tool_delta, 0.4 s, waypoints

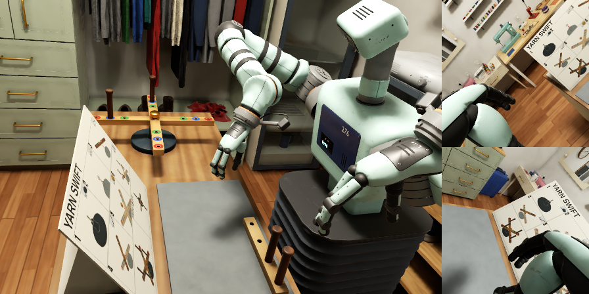R 74 445 670, -1 100 1, -69 0 -72, 38, tips 13 14 105, 20 64 105, 5 65 106. L 199 255 308, 0 100 0, 97 0 24, 81, tips 13 10 103, 18 -89 104, 3 -90 105. Base. Camera 626, 6 50 87, 99 -13 0

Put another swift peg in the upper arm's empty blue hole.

R658511520500501476499t500500500i500500500m500500500 L500500500
